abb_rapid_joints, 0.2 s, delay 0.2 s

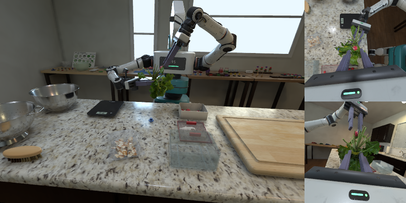R joints 60 57 -71 101 3 41 -108, 493 -58 186, 17 97 17, 99 -17 0, 31. L joints 121 21 -90 68 131 -88 161, 490 8 296, 0 -47 -88, -96 -25 13, 39. Torso joints 343. Base. Camera 1276 136 391, -90 -23 -38, -26 97 2
T_ROB_R: MoveAbsJ [60.2,57.1,-71.2,100.5,3.0,41.1,-107.6], vmax, fine, tool0;
T_ROB_R: g_MoveTo 31.4;
T_ROB_L: MoveAbsJ [121.5,21.3,-89.7,68.0,131.0,-88.4,161.1], vmax, fine, tool0;
T_ROB_L: g_MoveTo 38.5;
Set_torso [342.6];
Set_base [0.0,0.0,0.0];

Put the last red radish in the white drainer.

T_ROB_R: MoveAbsJ [60.1,57.0,-71.1,100.5,3.1,41.1,-107.6], vmax, fine, tool0;
T_ROB_R: g_MoveTo 26.2;
T_ROB_L: MoveAbsJ [119.4,19.5,-90.2,69.3,129.5,-85.0,162.4], vmax, fine, tool0;
T_ROB_L: g_MoveTo 34.5;
